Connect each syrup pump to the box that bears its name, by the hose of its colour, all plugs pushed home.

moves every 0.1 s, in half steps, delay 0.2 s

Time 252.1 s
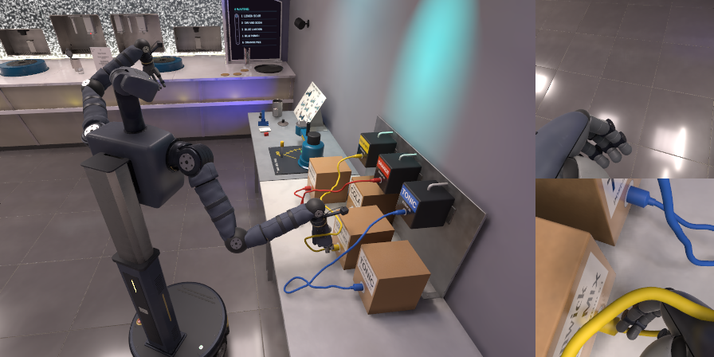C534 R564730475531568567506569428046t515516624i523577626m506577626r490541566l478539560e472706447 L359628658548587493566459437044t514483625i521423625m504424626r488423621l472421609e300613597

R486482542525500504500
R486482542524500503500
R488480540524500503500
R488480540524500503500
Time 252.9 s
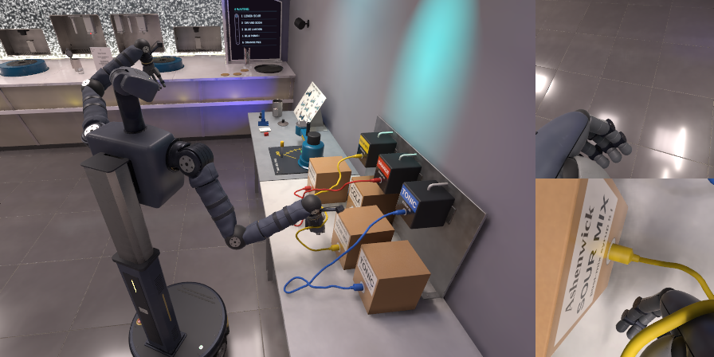C534 R558721494529542586501590456046t515516624i523577626m506577626r490541566l478539560e471711456 L359628658548587493566459437044t514483625i521423625m504424626r488423621l472421609e300613597

R498498504
R500500500
hold
Rt500505500i500495500m500495500
R499492496497498503500t500513500i500487500m500488500e507490483
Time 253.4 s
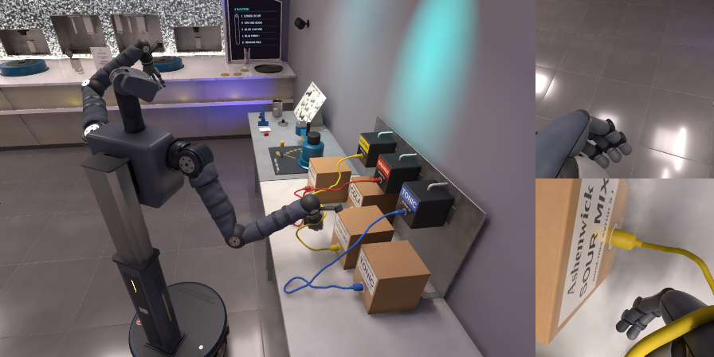C534 R557719496529537588500592461046t515516624i523577626m506577626r490541566l478539560e470712459 L359628658548587493566459437044t514483625i521423625m504424626r488423621l472421609e300613597

R498484491494498505500i500487500m500488500e513482470
R495476486491498508500t500510500i500493500m500494500e519472462
R494470484488498511500t500504500i500496500m500495500e526464453
R493460483485496513500t500501499i500497499m500498499e533454450
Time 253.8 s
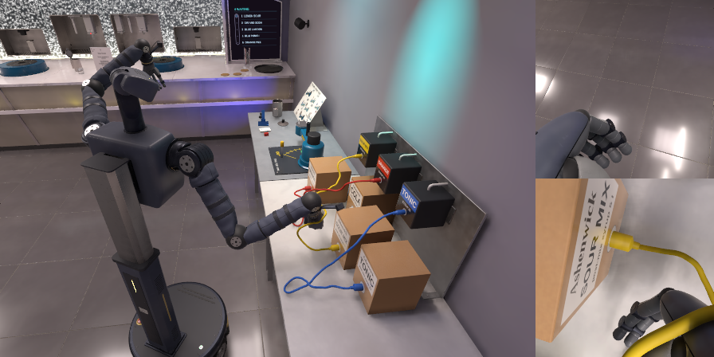C534 R557717495527541587498591458023t515528625i523565626m506566626r490541566l478539560e472710456 L359628658548587493566459437044t514483625i521423625m504424626r488423621l472421609e300613597

R490452480486496515500t501507498i500493498m500494498r500500498l501501498e537446451
R491448478485496513500t500501500i500499500m500499500r500499500l501500500e537442454
R491450481487494512500e535442458
R491450481488494511500l500500501e531442462
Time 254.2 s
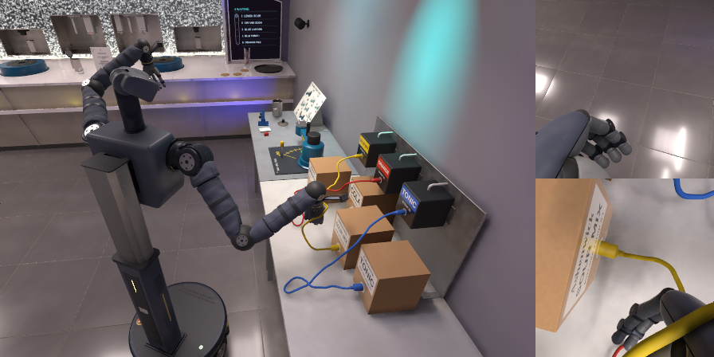C534 R555708491520552583491585449013t515533623i523560625m506562624r490541565l479539559e478701445 L359628658548587493566459437044t514483625i521423625m504424626r488423621l472421609e300613597

R491448481488494511500e529442466
R490448482490494509500e526442469
R491448484490494506500e522440470
R491448484490494506500e518434468
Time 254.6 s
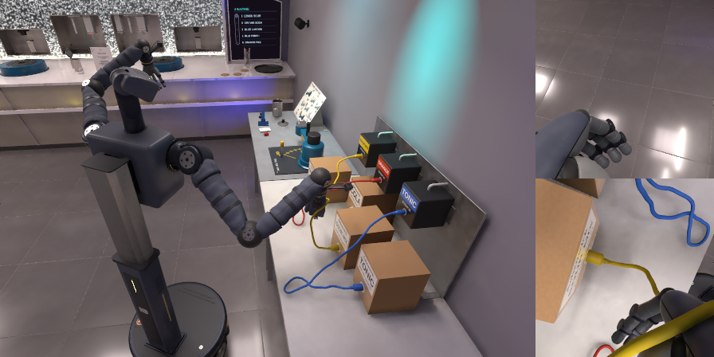C534 R553698487512561578487579440016t515531624i523562626m506562625r490540566l479539560e485688437 L359628658548587493566459437044t514483625i521423625m504424626r488423621l472421609e300613597

R487448485490494506500e515432468
R487452488491496505500e512440474
R491464492494496502500e508454482
R496478496e505474490
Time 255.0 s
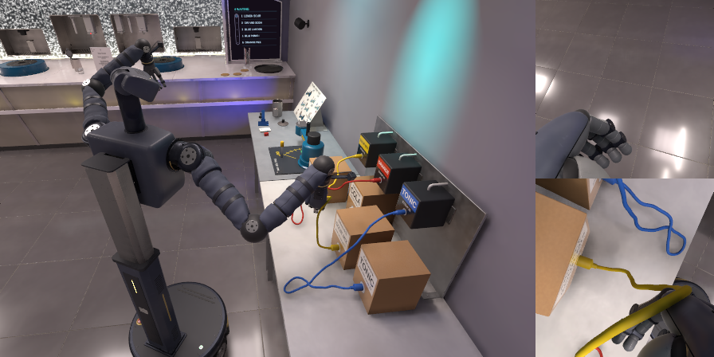C534 R551688483506567574486574435016t515531624i523562626m506562625r490540566l479539560e489675430 L359628658548588493566459437044t514483625i521423625m504424626r488423621l472421609e300613597

hold
hold
hold
hold
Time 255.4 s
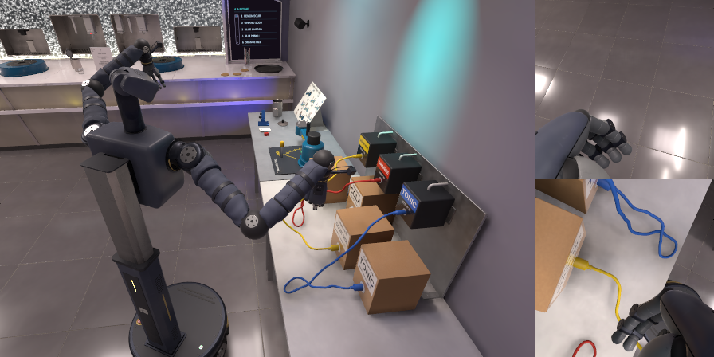C534 R550684483505568573486573433016t515531624i523562626m506562625r490540566l479539560e490669428 L359628658548587493566459437044t514483625i521423625m504424626r488423621l472421609e300614597

hold
hold
hold
hold
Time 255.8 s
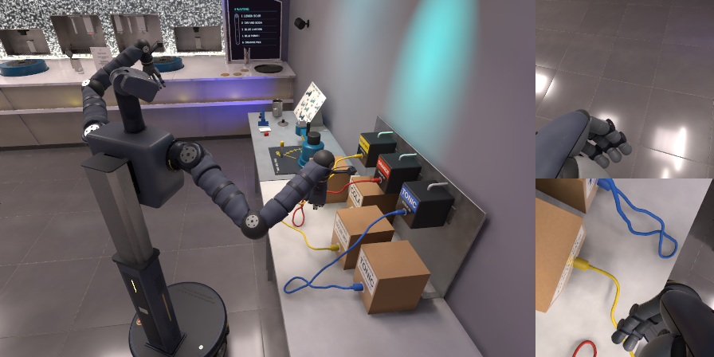C534 R550684483505568573486573433016t515531624i523562626m506562625r490540566l479539560e490669428 L359628658548587493566459437044t514483625i521423625m504424626r488423621l472421609e300614597

hold
hold
hold
hold
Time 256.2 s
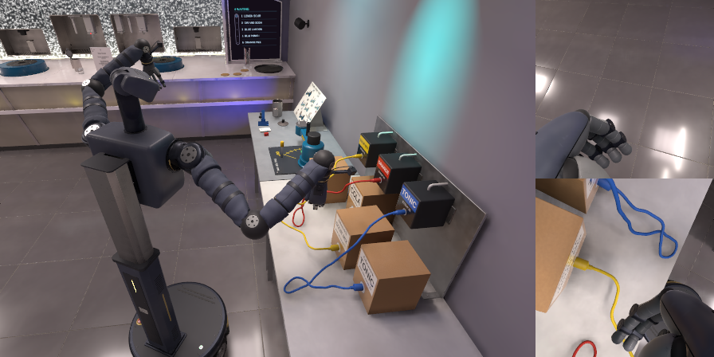C534 R550684483505568573486573433016t515531624i523562626m506562625r490540566l479539560e490669428 L359628658548587493566459437044t514483625i521423625m504424626r488423621l472421609e300614597

R483500496496496498500t500499500i500502500m500501500e491496490
R462500491490490495500t500491500i500510500m500509500e477494477
R441498485486484491500t500482500i500518500m500518500e462496467
R425498481484480488500t500479500i500521500m500521500e452492457
